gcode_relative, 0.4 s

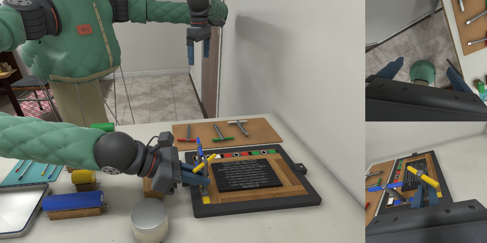R 939 -359 46, 69 56 -47, 63 -78 0, 12. L 672 89 186, 0 0 -100, 0 -100 0, 110. Camera 1120 -696 432, -49 71 -52, 83 55 -4

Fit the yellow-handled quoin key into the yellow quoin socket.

T1 G91 G1 X0.2 Y0.0 Z-8.5 A0.0 B0.0 C0.2 S0.1
T2 G91 G1 X0.0 Y0.1 Z0.0
